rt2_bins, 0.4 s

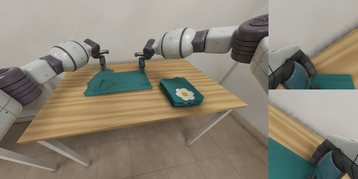R 977 -214 828, 1 -1 -100, 100 -2 1, 36, tips 21 29 153, 30 86 155, 6 86 154. L 1074 137 829, 3 0 -100, -100 1 -3, 35, tips 21 -30 153, 30 -86 154, 6 -86 154. Base. Head -10 42. Camera 257 -15 1246, 73 -13 -67, -17 -98 0

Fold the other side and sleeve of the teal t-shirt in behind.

0 128 128 124 128 128 128 178 128 128 128 128 128 128 128 128 128 128 128 124 128 128 128 179 128 128 128 128 128 128 128 128 128 128 128 128 128 128
